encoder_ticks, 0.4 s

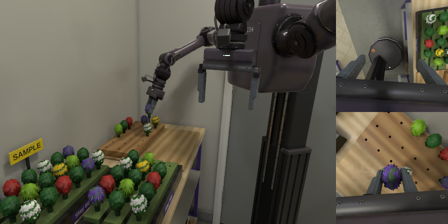R joints 71 102 -97 117 -42 -7 86, 386 -436 206, 37 9 -92, 24 -97 0, 36. L joints 157 62 -135 137 -83 31 -159, 332 258 417, 0 0 -100, 72 -70 0, 110. Torso joints 836. Base. Camera 616 760 546, -26 -93 -28, -96 26 2
2856,3214,945,3381,1564,1971,3023,36,3835,2755,512,3607,1108,2398,239,110,836,0,0,2048

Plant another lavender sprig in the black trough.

2832,3084,961,3469,1541,1822,3185,32,3836,2756,511,3607,1108,2398,239,110,836,0,0,2048
